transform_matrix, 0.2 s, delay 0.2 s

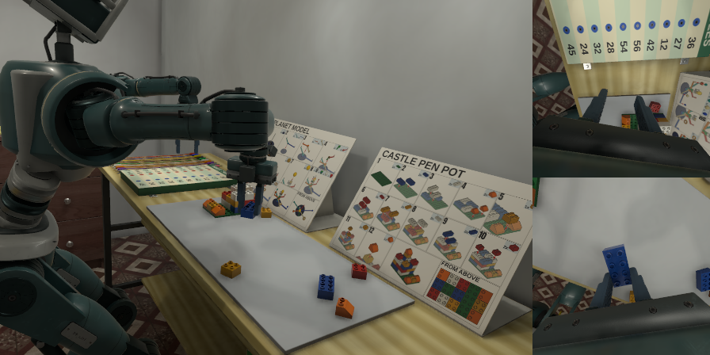R 382 -258 115, -1 0 -100, 64 -77 0, 30. L 414 205 163, 0 0 -100, 96 -28 0, 48. Base. Camera -106 -1029 441, 55 80 -26, 83 -55 8
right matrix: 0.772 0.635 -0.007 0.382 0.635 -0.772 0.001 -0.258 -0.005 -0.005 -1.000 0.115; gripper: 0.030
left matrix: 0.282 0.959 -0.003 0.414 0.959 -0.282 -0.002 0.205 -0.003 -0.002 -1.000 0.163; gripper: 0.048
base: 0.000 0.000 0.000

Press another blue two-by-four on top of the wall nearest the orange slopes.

right matrix: 0.546 0.838 -0.001 0.417 0.838 -0.546 0.004 -0.165 0.003 -0.003 -1.000 0.115; gripper: 0.000
left matrix: 0.282 0.959 -0.003 0.414 0.959 -0.282 -0.003 0.205 -0.004 -0.002 -1.000 0.163
